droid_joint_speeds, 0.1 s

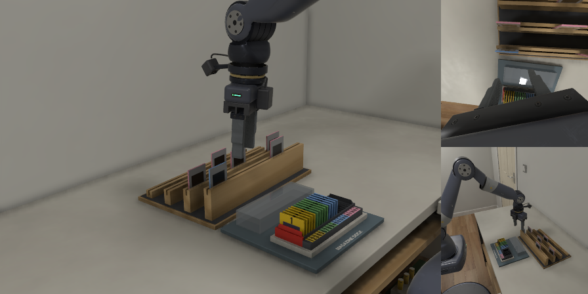R joints -7 41 79 4 58 -26, 554 75 153, 3 7 -100, 52 -86 -4, 56. Torso joints 540. Base. Camera -107 641 458, 75 -58 -33, -62 -78 -3

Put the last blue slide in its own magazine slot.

[-0.18, 0.24, -0.46, -0.23, 0.36, 1.06, 0.49, 0.000, 0.000, 0.000, 0.00]
